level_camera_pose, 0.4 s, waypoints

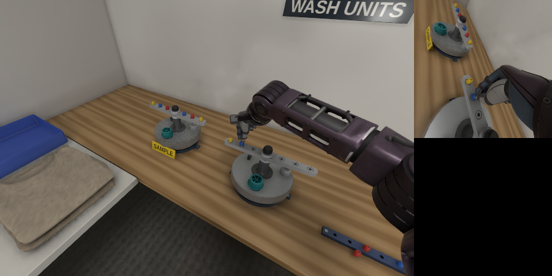R 110 362 449, 0 100 0, -15 0 99, 0, tips 13 33 105, 20 43 105, 5 46 106, -8 34 55, -18 33 50. Base. Camera 540, 0 63 78, 100 0 0
R528590362500600500485500599000t500500500i500500500m500500500r500500500l500500500 B500500500

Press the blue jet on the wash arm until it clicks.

R528594362500600500485500599000t502519493i498490497m499491496r500500497l501500498
